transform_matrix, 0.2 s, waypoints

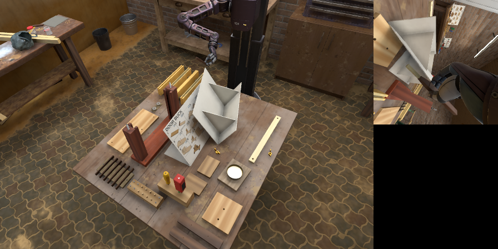R 505 -95 256, 83 -37 -42, 42 91 2, 9, tips 11 27 105, 20 48 105, 5 50 105, -9 35 47, -16 29 49. Base. Camera 1724 472 1232, -54 -35 -77, -46 88 -8
matrix: -0.372 0.417 0.829 0.505 0.193 0.909 -0.370 -0.095 -0.908 0.022 -0.419 0.256; gripper: 0.009; thumb: 0.011 0.027 0.105; index: 0.020 0.048 0.105; middle: 0.005 0.050 0.105; ring: -0.009 0.035 0.047; little: -0.016 0.029 0.049
base: 0.000 0.000 0.000

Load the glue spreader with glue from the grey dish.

matrix: -0.372 0.416 0.830 0.505 0.193 0.909 -0.370 -0.096 -0.908 0.022 -0.418 0.257; gripper: 0.000; thumb: 0.014 0.045 0.098; index: 0.018 0.040 0.101; middle: 0.004 0.041 0.102; ring: -0.009 0.036 0.047; little: -0.015 0.030 0.050
base: -0.002 -0.051 0.026
